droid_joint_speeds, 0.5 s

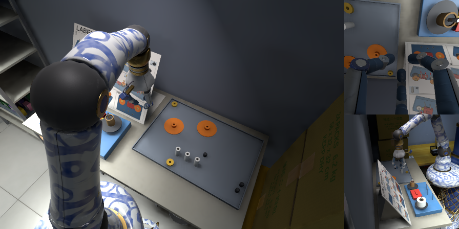R joints 27 14 24 103 -6 64 -42, 477 -46 174, 0 0 -100, 75 66 0, 28, tips 0 -23 145, 19 11 145, -18 10 145. Torso joints 505. Camera -12 -192 756, 61 5 -79, 12 -99 4

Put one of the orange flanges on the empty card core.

[0.20, 0.34, -0.16, -0.17, -0.09, -0.15, -0.35, 0.77, 0.000, 0.000, 0.000, 0.000, 0.000, 0.000, 0.000, 0.000, 0.000, 0.000]
